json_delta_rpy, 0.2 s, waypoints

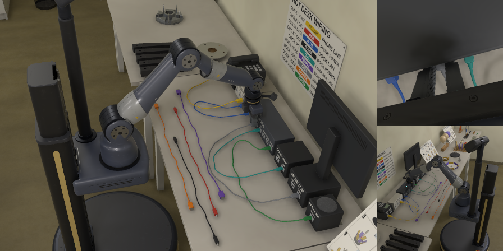R 643 42 43, 12 0 -99, -1 -100 0, 17. Base. Camera -38 -1305 1280, 21 73 -65, 96 -26 2

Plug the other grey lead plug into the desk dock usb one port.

{"arm": {"position": {"x": -0.3, "y": -0.2, "z": 0.1}, "rotation": {"roll": 0.0, "pitch": 0.1, "yaw": 0.0}, "grip": 0.28}}
